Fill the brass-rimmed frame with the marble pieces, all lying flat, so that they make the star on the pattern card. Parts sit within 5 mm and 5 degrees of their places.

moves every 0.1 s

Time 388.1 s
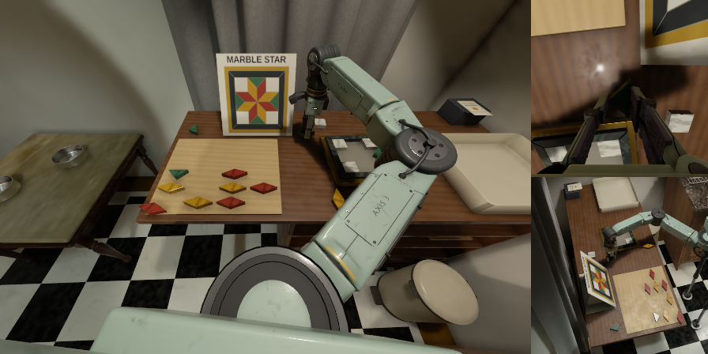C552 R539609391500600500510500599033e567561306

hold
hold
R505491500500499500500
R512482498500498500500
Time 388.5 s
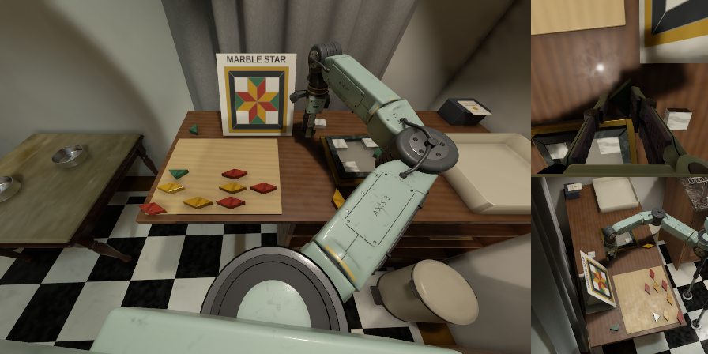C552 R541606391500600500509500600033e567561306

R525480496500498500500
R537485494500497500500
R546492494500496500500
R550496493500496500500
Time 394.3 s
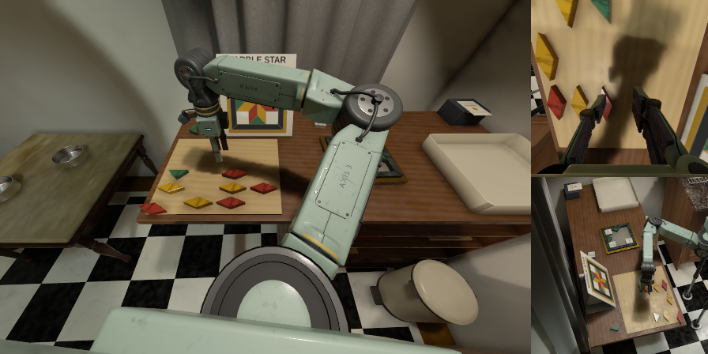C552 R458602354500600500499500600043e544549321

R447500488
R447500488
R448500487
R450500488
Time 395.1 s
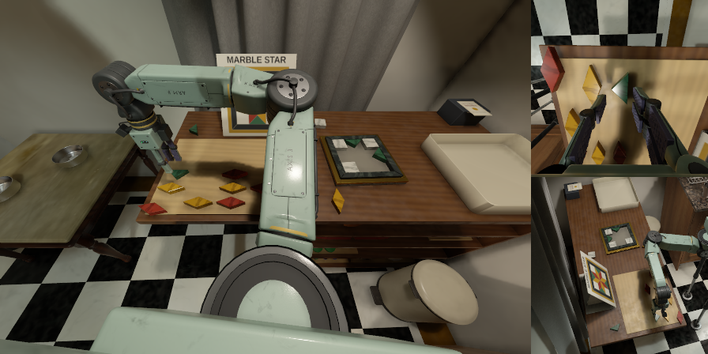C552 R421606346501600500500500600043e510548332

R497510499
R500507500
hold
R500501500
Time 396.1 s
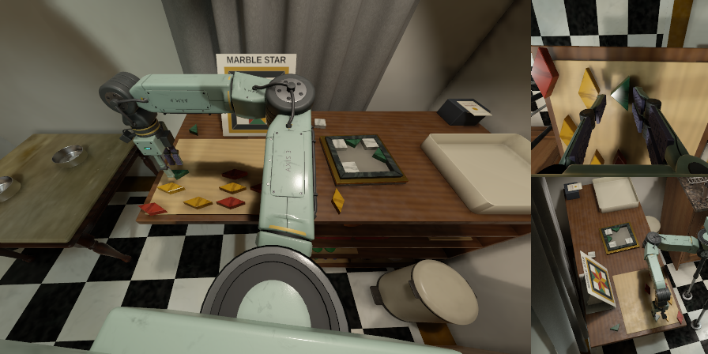C552 R421611346500600500499500600043e510550333

R500514500
R500510500
R500505500
hold
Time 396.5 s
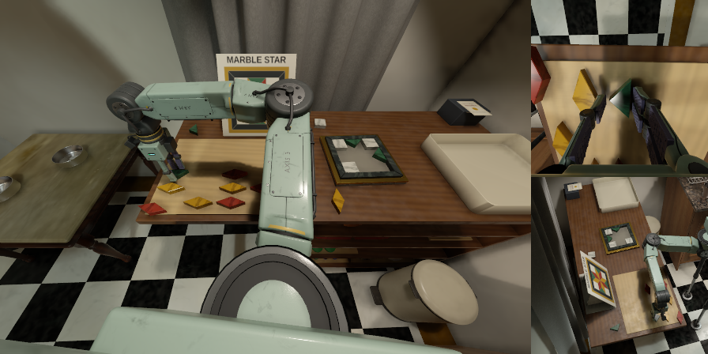C552 R421616346500600500499500600043e510552334

hold
R500500500500501500460
R500500500500501500460
R500500500500500500460
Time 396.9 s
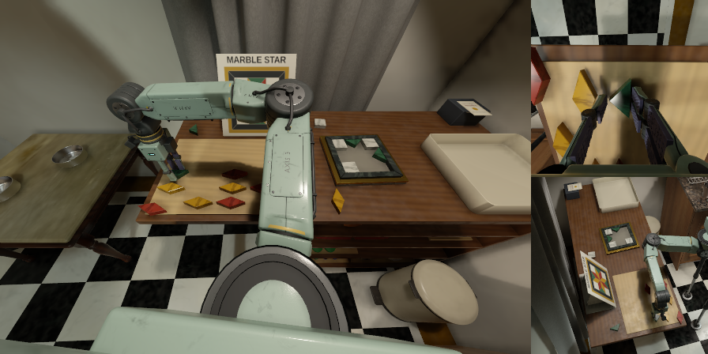C552 R421616346500600500500500600036e510552334

R500500500500500500461
hold
hold
R500497500
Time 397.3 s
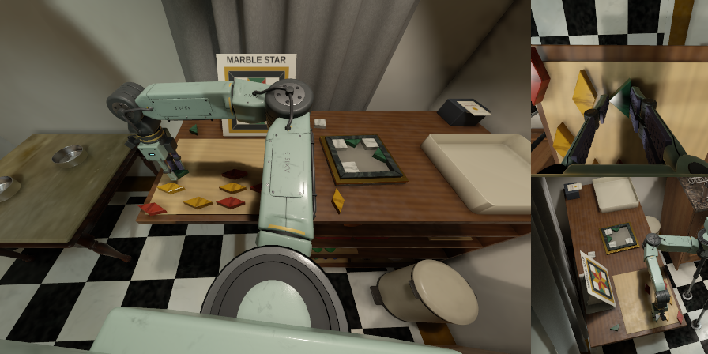C552 R421616346500600500500500600033e510552334

R500491500
R500486500
R500485500
R500487500
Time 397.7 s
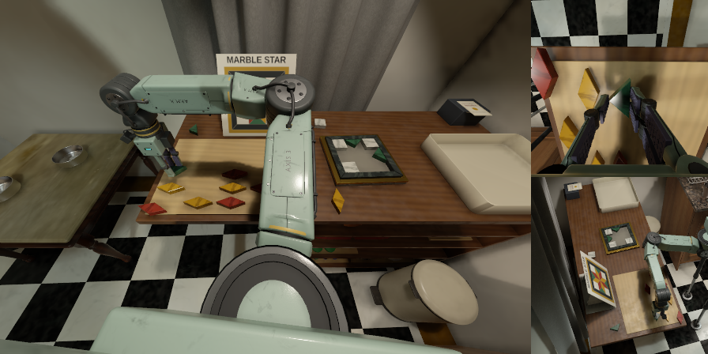C552 R421610346500600500500500600033e510550333

R500491500
R500495500
R500498500
hold
hold
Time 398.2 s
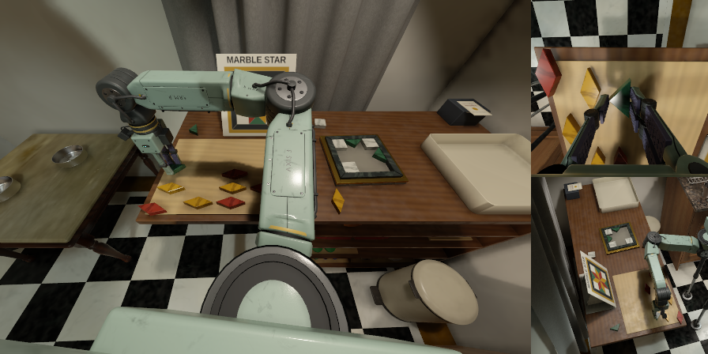C552 R421608346500600500500500600033e510549333

R507491501500506500500
R516482501500513500500
R531481501500520501500
R545488501500525500500
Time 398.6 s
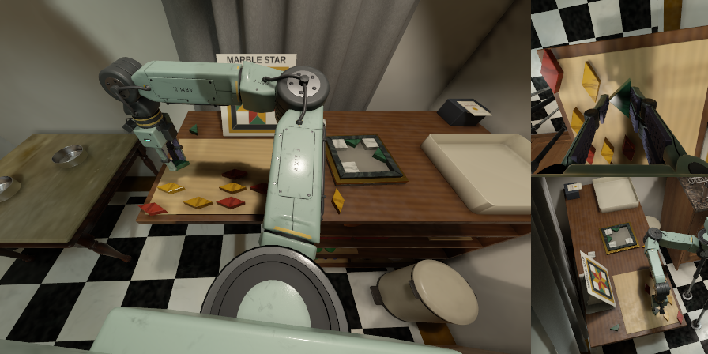C552 R428603346500600500518500598033e517545331

R555495502500528500500e550494483
R560498502500531500500e554510484
R562500502499532499500e554512480
R564500503499533499500e552504473
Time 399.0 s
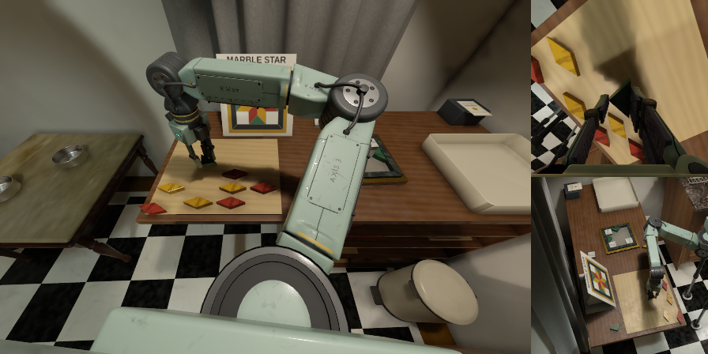C552 R453601347499600501559500581033e540546323

R564500502499533499500
R562500502499532500500
R562500502500532500500
R564500502500533499500
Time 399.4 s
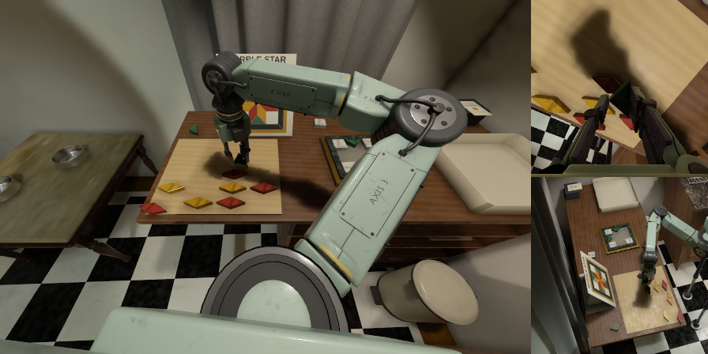C552 R480601348499600500590501544033e561545306

R564500502499533499500
R562500502499532499500
R562500503500532499500
R562500502500532500500
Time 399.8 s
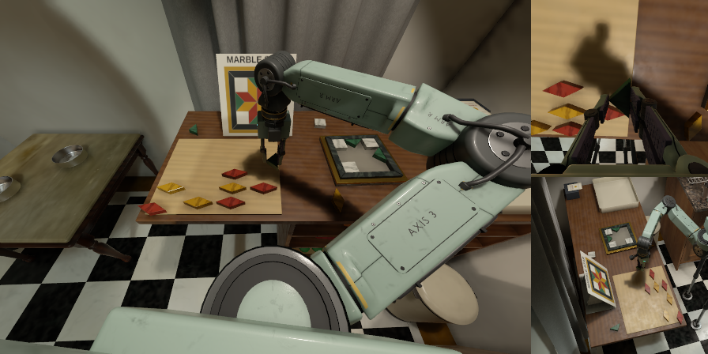C552 R507601348500600500600500497033e574544288

R564500502500533500500
R564500502500533499500
R562500502500532499500
R562500502500532499500
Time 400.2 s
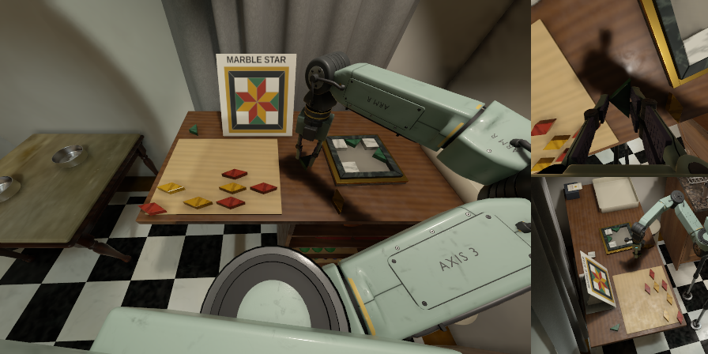C552 R534601349499600500587501450033e580543271

R563499503500533499500e507501475
R564500503500533499500
R564500502500533499500
R562500502500532499500
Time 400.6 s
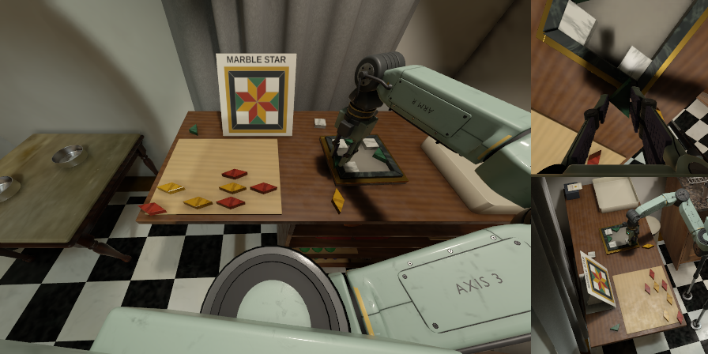C552 R562601350500600500552500415033e583543262

R557500502500530500500
R553502502500527500500
R544507502500523499500
R531512502500518499500
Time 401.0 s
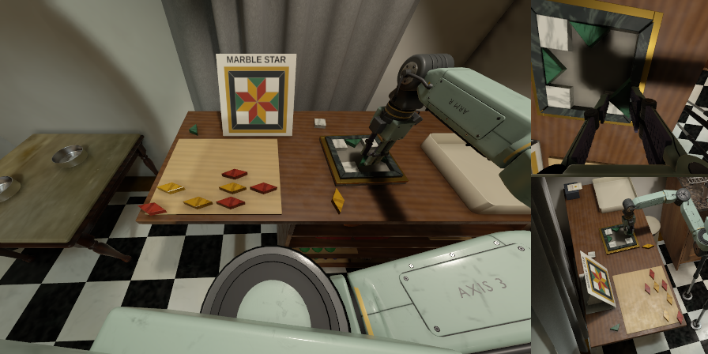C552 R584602351499600500514500401033e583544261

R516514502500511499500
R505513501500505499500
R500508501
R499504500
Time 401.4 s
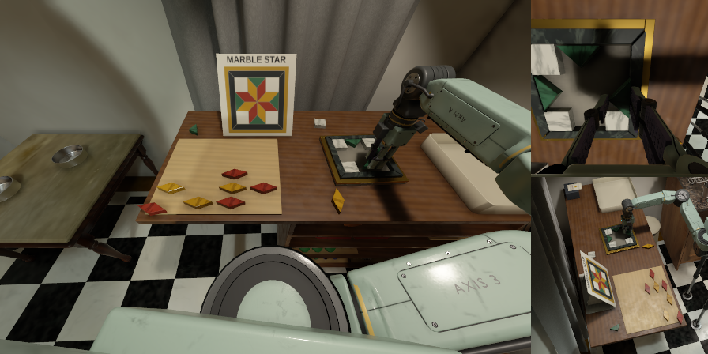C552 R589607351500600500503500400033e584546261

R499502500
hold
R500500500
hold
R500500500
R500502500
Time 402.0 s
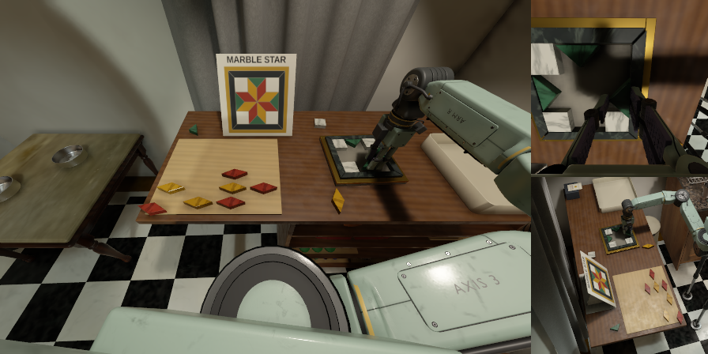C552 R589608351500600500504500400033e584546261

R500505500
R500506500
R500506500
R500506499
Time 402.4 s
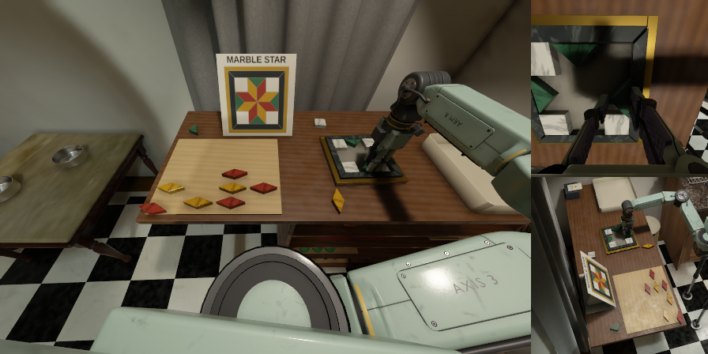C552 R589610351500600500504500400033e584547261

R500506498
R500505498
R500503499
hold
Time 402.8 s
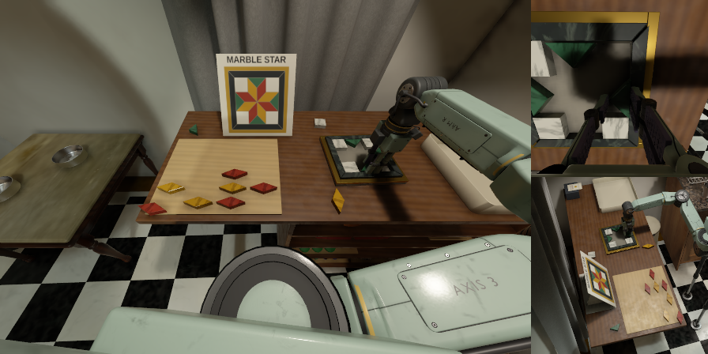C552 R589613350500600500504500400033e585548260

hold
hold
R500500500500500500514
R500500500500500500507
hold
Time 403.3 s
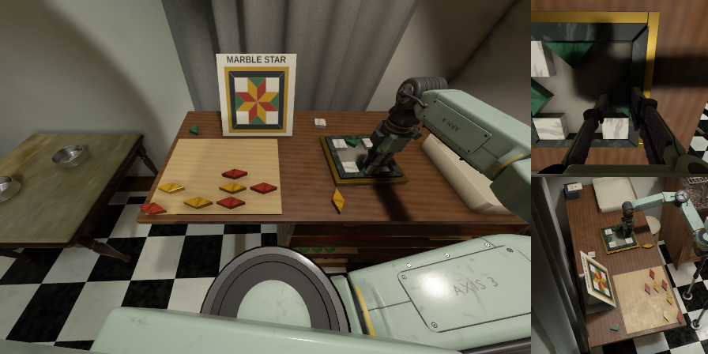C552 R589613350500600500504500400037e585548260

hold
R498494499500499500500
R495484498500498500500
R485477496500498500500e498492495
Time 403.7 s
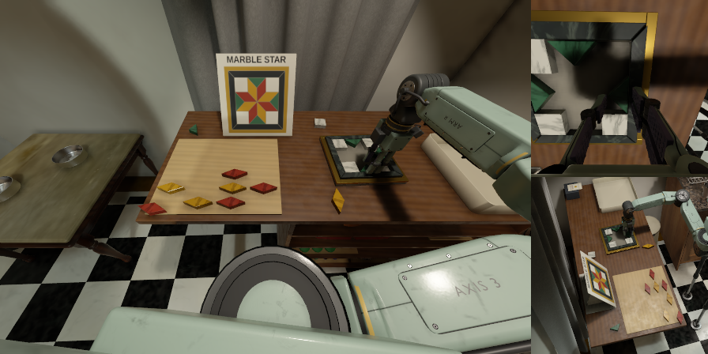C552 R588610350500600500505500400040e584546260

R470477492500497500500e501500492
R459483488500496500500e501500492
R452490486500496500500e499495491
R449495486500496500500
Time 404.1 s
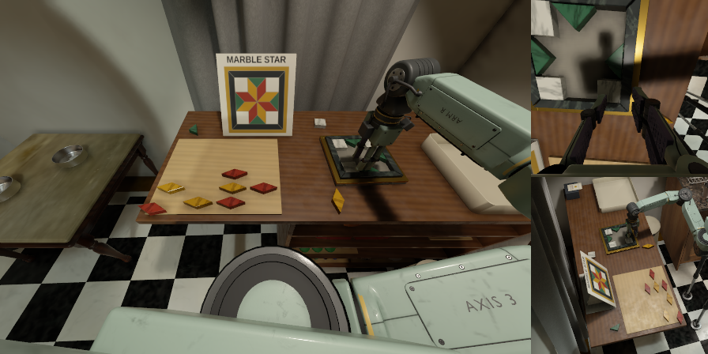C552 R572602345501600500510500401040e584545256

R448499485499495501500e499496497
R448500485499495501500e503509503
R447500485500495501500e503510506
R448500486500496501500e500503509
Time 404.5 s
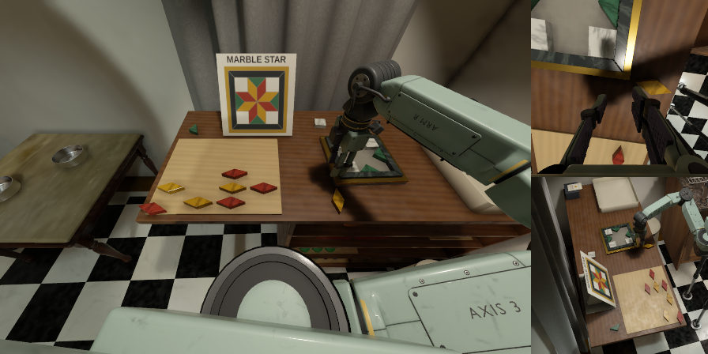C552 R549601339501600500517500401040e585546256

R447500486499496501500e497494512
R449501486499495501500e495492514
R448501485500495501500e494494518
R448500485500496501500e497507526
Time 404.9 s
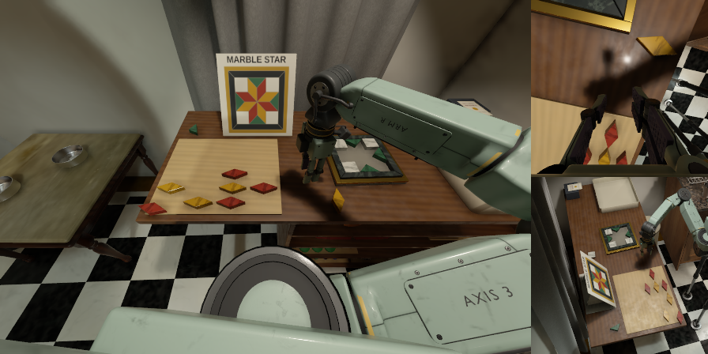C552 R527602333501600500524500403040e583543262

R447500485500496501500e496508531
R448501486499495501500
R449500486499495501500e486492534
R447500485500495501500e484502542
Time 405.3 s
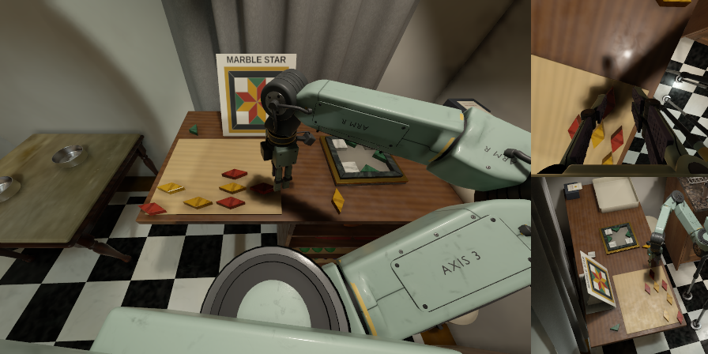C552 R505602327501600500530500405040e579543276

R448500486500496501500e481503544
R449501486500496501500e475495542
R449501486500496500500e471490541
R455504488500496501500e472504542
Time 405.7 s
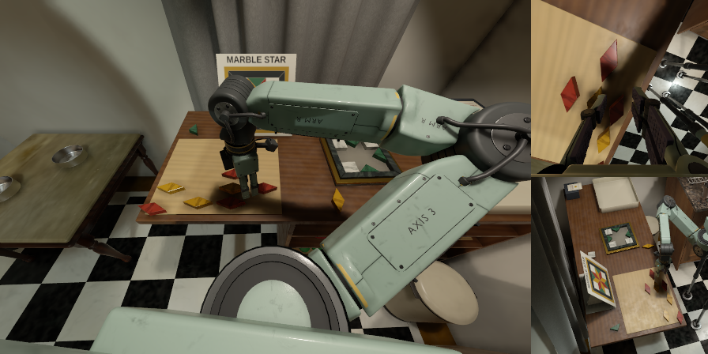C552 R482602320501600501536500407040e568541295

R465509490499496501500e477510536
R477512493e484507524
R489512497
R497510499
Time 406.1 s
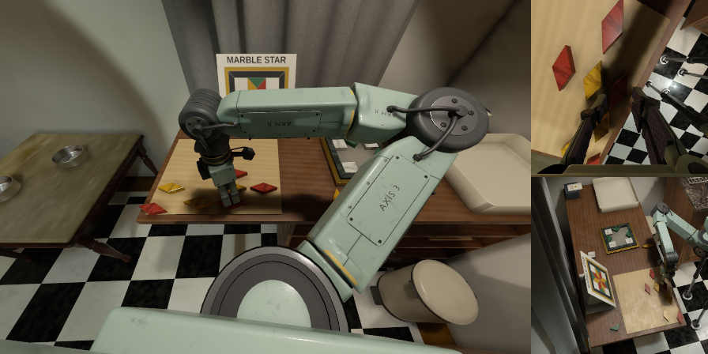C552 R472607317501600500539499408040e561544306

R500507500
hold
hold
hold
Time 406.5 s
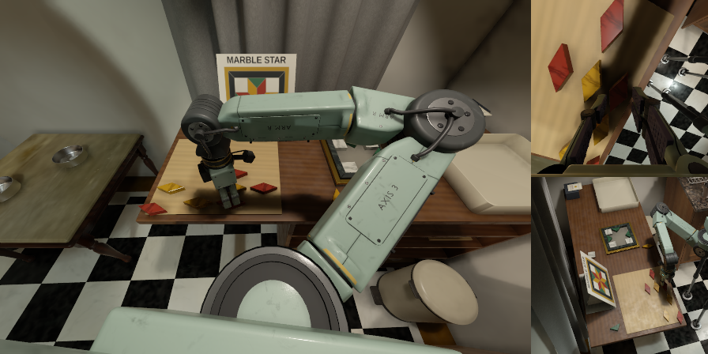C552 R472608317500600500539500408041e561544306

R500508501
R499515501
R499516500500501500500
R500513500
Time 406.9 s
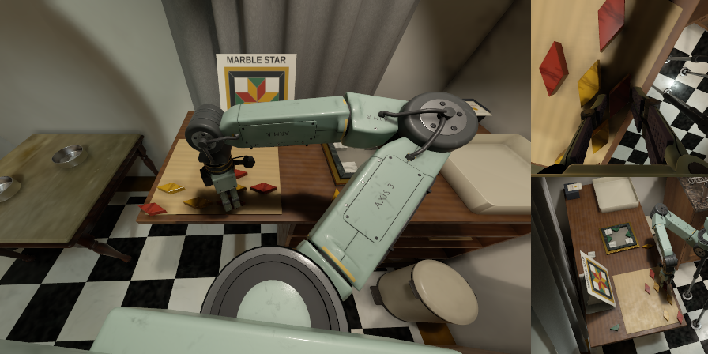C552 R471614318500600500538500408040e561546307

R500509500
R500505500
R500502500
hold
hold
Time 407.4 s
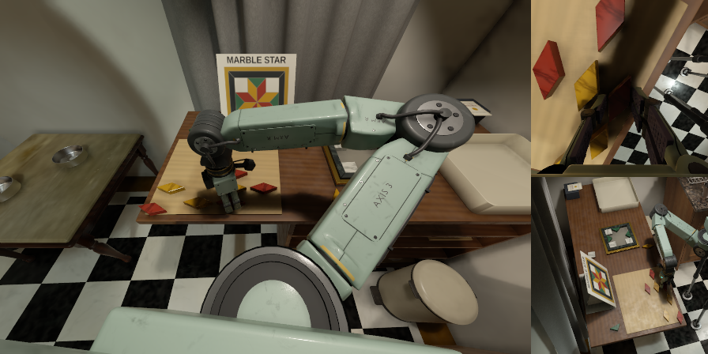C552 R472616318500600500538500408040e561547307

R500500500500500500460
hold
hold
hold
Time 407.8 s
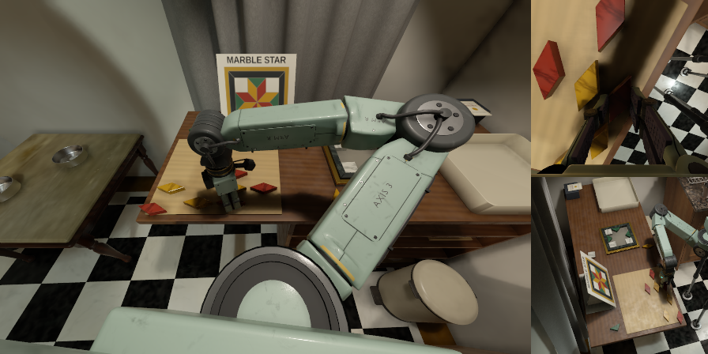C552 R472616318500600500538500408034e561547307

hold
hold
R500497500
R500491500
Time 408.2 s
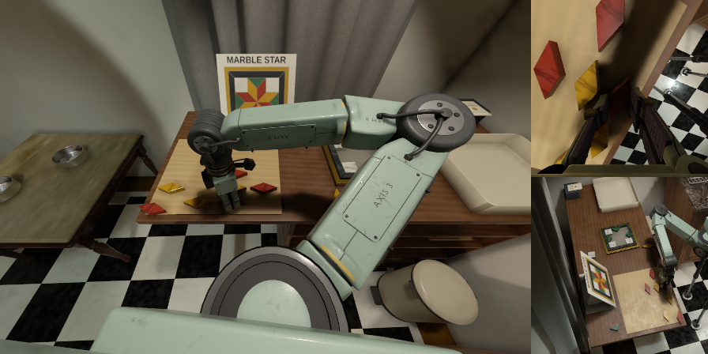C552 R472615318500600500538500408034e561546307

R500486500
R500485500
R500487500
R500491501
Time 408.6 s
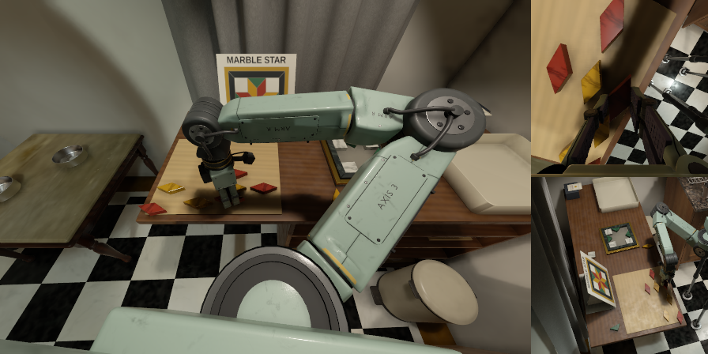C552 R471609318500600500538500408034e561544306

R500495500
hold
hold
hold
R506490503500501500500
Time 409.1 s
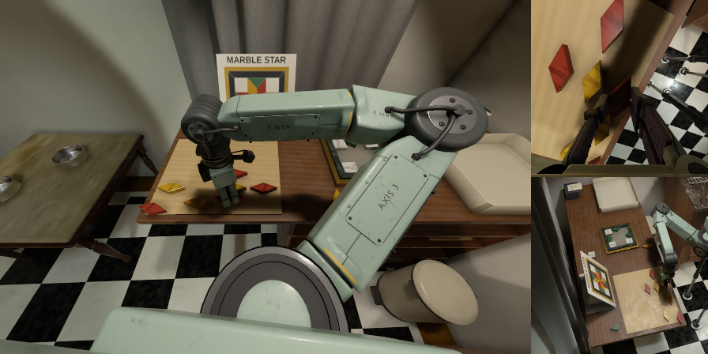C552 R472608318500600500538500408034e561543305

R515482508500502500500e512501487
R529482515500503500500e521506478
R540489521500504500500e526510472
R546494524500505500500e527513470
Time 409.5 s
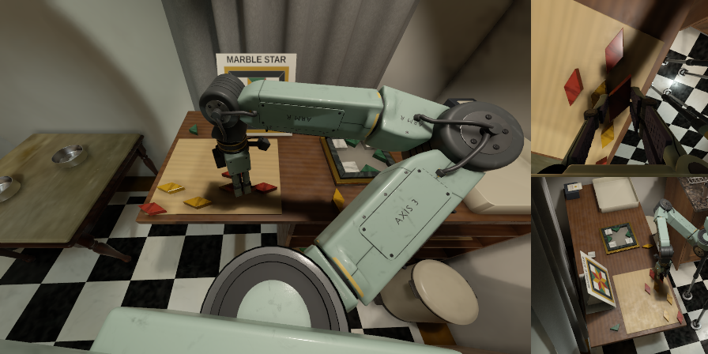C552 R483601323500600500534500406034e569545297

R549498525500505499500
R550500525500505499500
R550500525500505499500
R550500526501504499500
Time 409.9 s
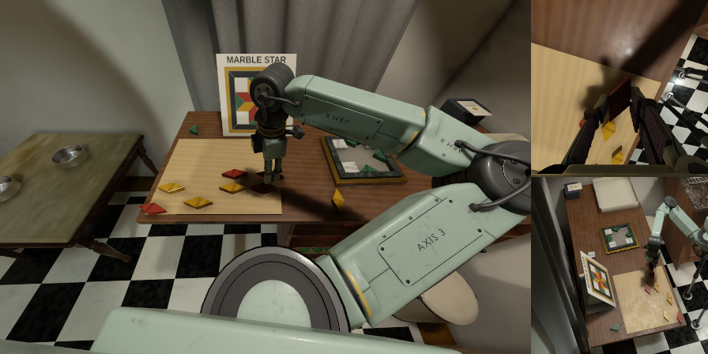C552 R504601334499600499527500404034e578551284

R551500526501504499500e511511481
R551500526500505499500
R551500526500505499500
R549500526501505499500
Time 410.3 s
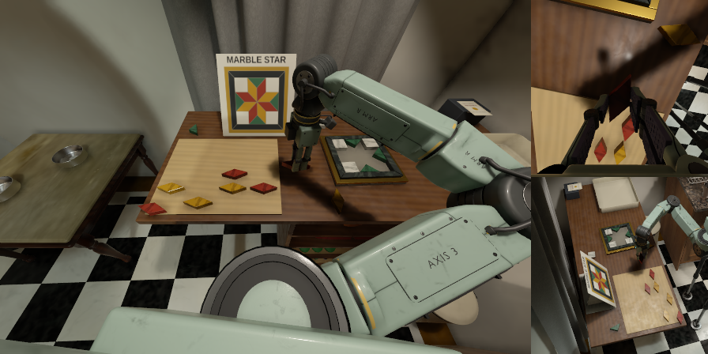C552 R526601345499600499521499402034e583555277

R550500526501505499500
R549500526500504499500e500495496
R550500526500504499500e498489497
R549499526501505499500e498493501
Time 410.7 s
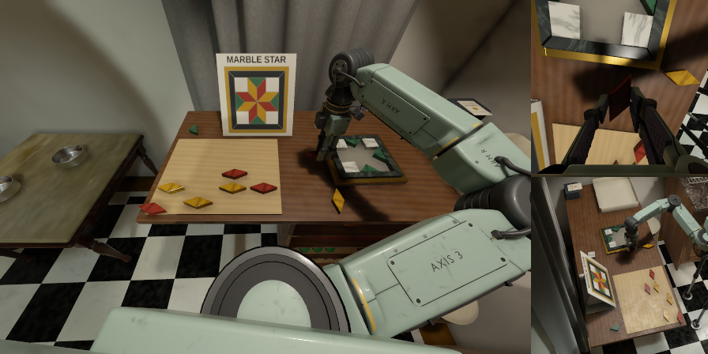C552 R547601356499600499514499401034e583554275

R549500526501505499500
R548501526501504499500
R547502525501504499500
R540506522501504499500
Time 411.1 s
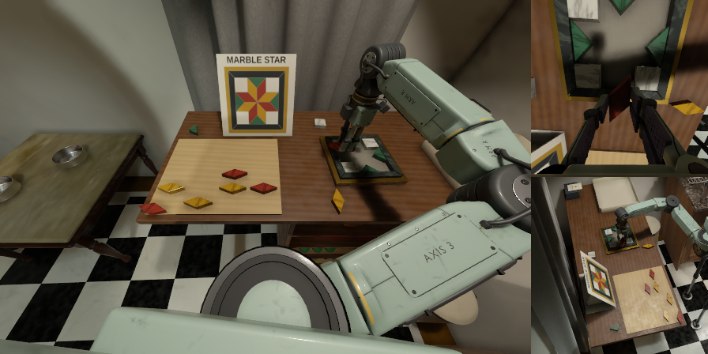C552 R569602367499600499508499400034e582555279

R530511517501504499500
R517513510
R506513505
R499509502
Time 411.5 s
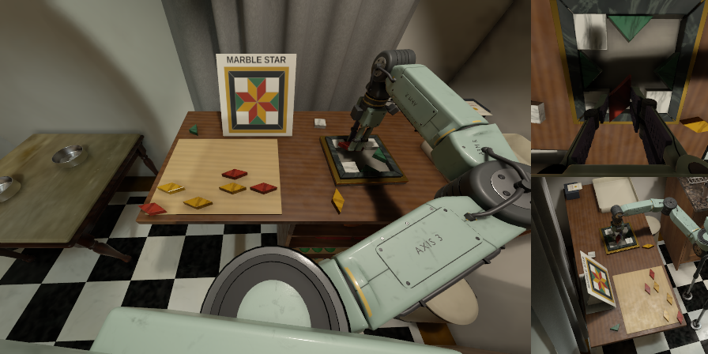C552 R577607371500600500504500400034e581557282

R499505501
R500502500
hold
hold
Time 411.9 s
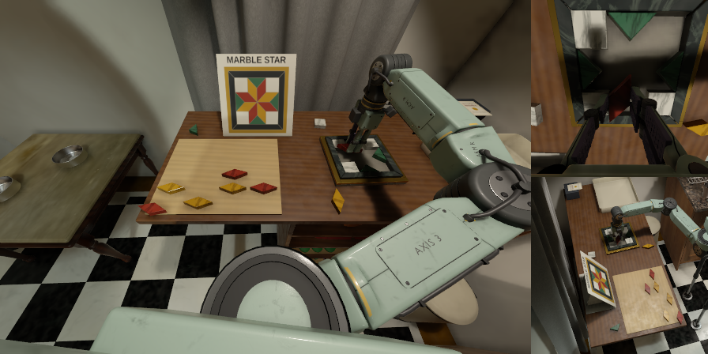C552 R577608371500600500504500400034e581558282

hold
R500502500
R500505500
R500506500
R500506500
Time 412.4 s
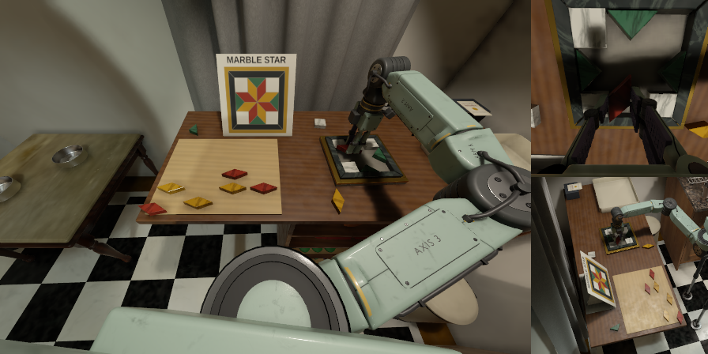C552 R577610371500600500504500400034e582559282

R500506500
R500506500
R500504500
R500503500
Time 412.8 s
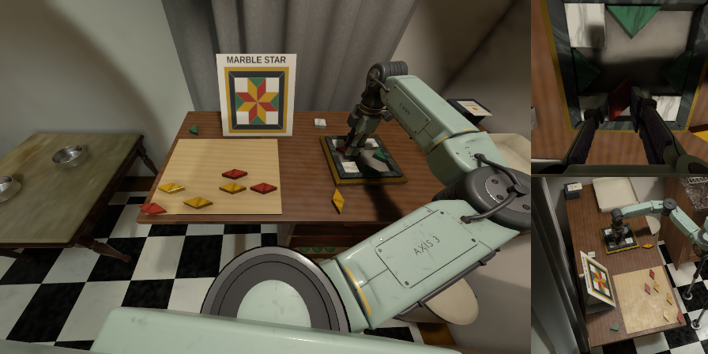C552 R577612372500600500504500400034e582560282

hold
hold
hold
R500500500500500500514
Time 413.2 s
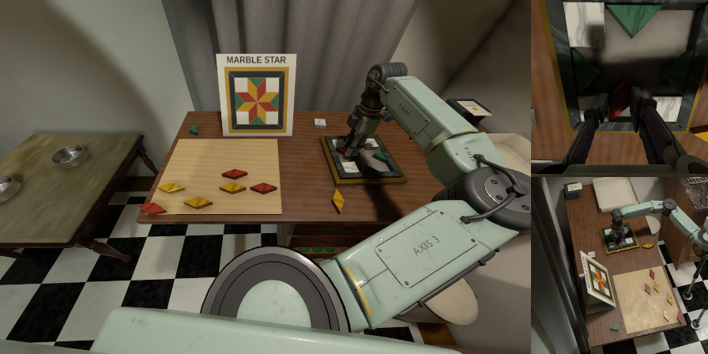C552 R577613372500600500504500400034e582560282

R500500500500500500506
hold
hold
R500495500
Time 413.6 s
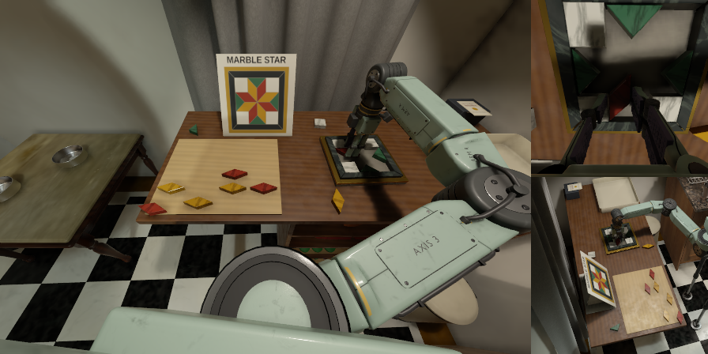C552 R577613372500600500504500400040e582560282

R500486500
R499480500
R499478500
R500483501
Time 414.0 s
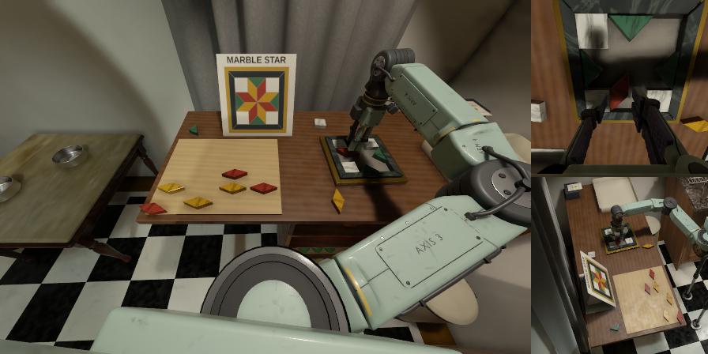C552 R577605372500600500504500400040e581557282

R500489500
R500493500
R501496500
R500497500
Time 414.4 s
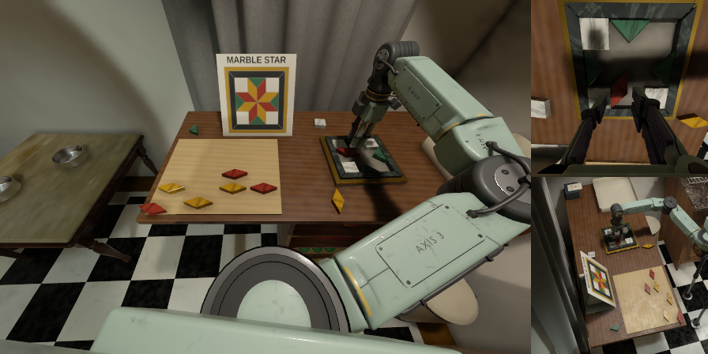C552 R577602372500600500504500400040e580555282

R500499500
hold
hold
B504499500
B516498500
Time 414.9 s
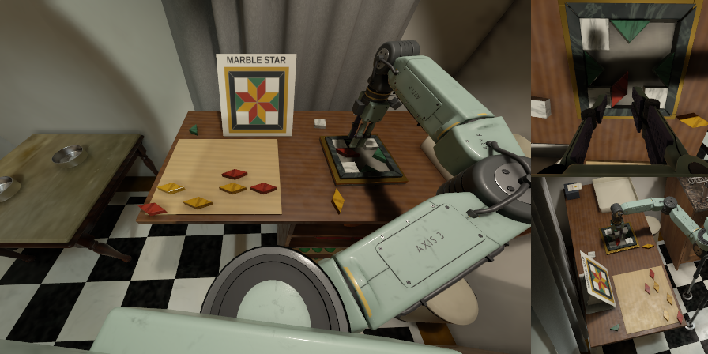C552 R577601372500600500504500400040e581555283

B530496500
B536495500
B530496501
hold
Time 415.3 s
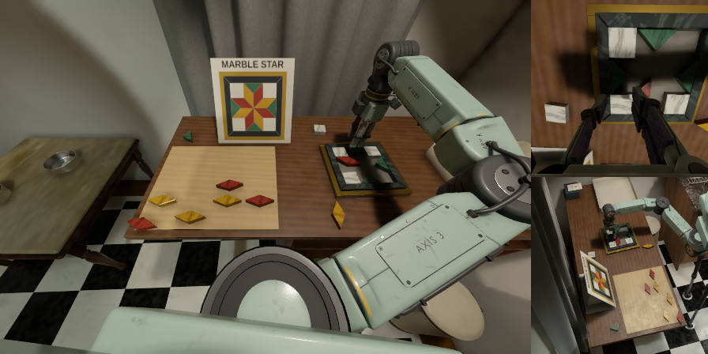C553 R577602371500600500504500400040e580555282

hold
hold
hold
hold
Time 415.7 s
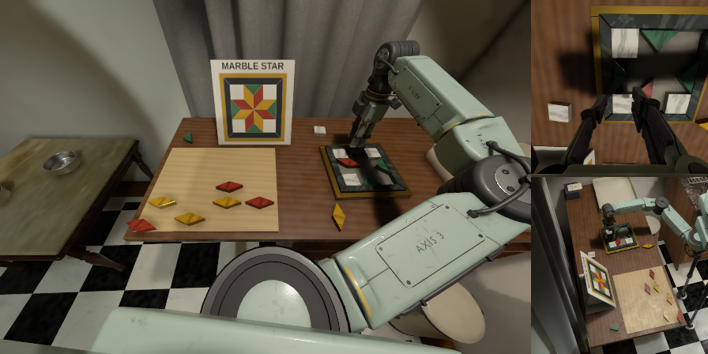C552 R577602372500600500504500400040e580555282

hold
hold
R496500510500501500519
R491500522500503500500
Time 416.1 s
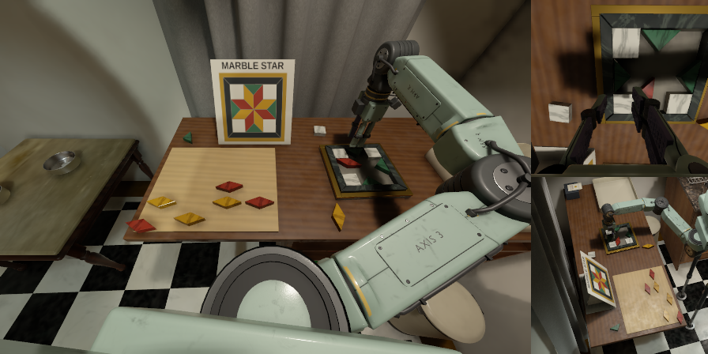C552 R577602373500600500503500400040e580555284

R485500532500504500500
R482501539500505500500
R480501544500505500500
R479501547500506499500
